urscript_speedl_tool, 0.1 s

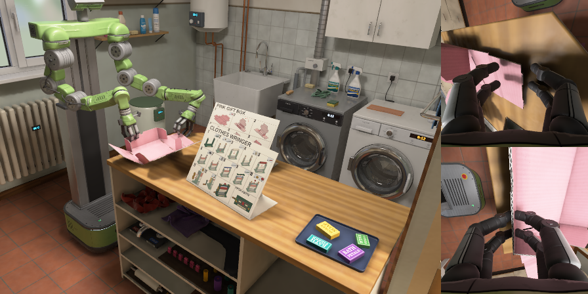R -459 808 1765, 17 99 -2, 75 -14 -65, 0, tips 19 -7 143, 18 5 143, -18 5 144, -18 -7 144. L -213 855 1980, -39 82 -43, 55 58 61, 53, tips 18 34 147, 18 -34 147, -18 -34 147, -18 34 147. Base. Camera 1739, 2 43 90, 100 -4 0

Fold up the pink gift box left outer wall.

speedl(in_tool([0.000, 0.000, 0.000, 0.00, 0.00, 0.00]), a=5) # right
rq_move(255) # right
set_thumb([0.000, 0.000, 0.000]) # right
set_index([0.000, 0.000, 0.000]) # right
set_middle([0.000, 0.000, 0.000]) # right
set_ring([0.000, 0.000, 0.000]) # right
speedl(in_tool([-0.009, -0.100, 0.042, 0.26, 0.01, 0.02]), a=5) # left
rq_move(148) # left
set_thumb([0.000, 0.000, 0.000]) # left
set_index([0.000, 0.000, 0.000]) # left
set_middle([0.000, 0.000, 0.000]) # left
set_ring([0.000, 0.000, 0.000]) # left
set_base([0.000, 0.000, 0.00])
